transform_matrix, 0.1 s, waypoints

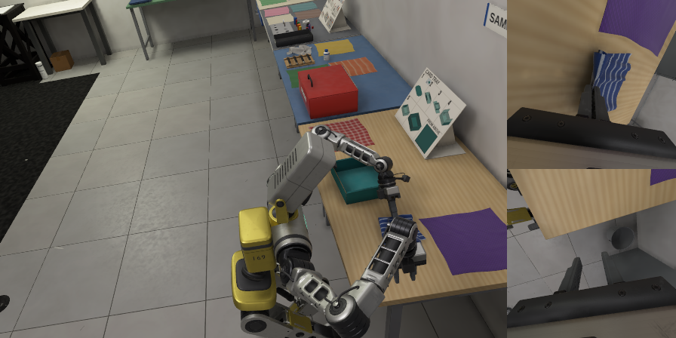R 366 -278 963, 9 0 -100, 100 -3 9, 36. L 479 107 832, 7 -57 -82, 0 -82 57, 3. Base. Camera 12 -1025 2006, -4 80 -59, 99 -7 -15
right matrix: 0.035 0.995 0.090 0.366 0.999 -0.035 -0.004 -0.278 -0.001 0.090 -0.996 0.963; gripper: 0.036
left matrix: 0.998 0.004 0.069 0.479 0.043 -0.819 -0.571 0.107 0.054 0.573 -0.818 0.832; gripper: 0.003
base: 0.000 0.000 0.000

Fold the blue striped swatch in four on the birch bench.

right matrix: 0.035 0.995 0.090 0.367 0.999 -0.035 -0.004 -0.278 -0.001 0.090 -0.996 0.962
left matrix: 0.998 0.005 0.069 0.479 0.044 -0.820 -0.571 0.111 0.054 0.573 -0.818 0.829; gripper: 0.005
